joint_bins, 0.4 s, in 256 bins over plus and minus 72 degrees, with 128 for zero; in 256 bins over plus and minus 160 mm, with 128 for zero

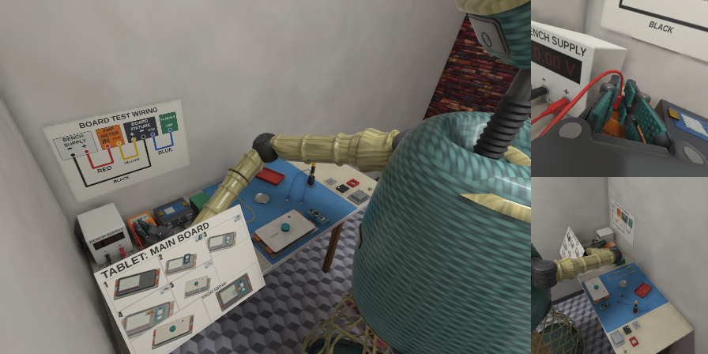R joints 72 25 71 88 -14 86 116, 924 -98 75, 95 -31 -9, -31 -95 0, 11. Torso joints 759. Base. Camera 327 486 853, 18 -79 -59, -97 -25 4

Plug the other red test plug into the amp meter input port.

128 128 128 128 128 128 128 66 128 128 128 128
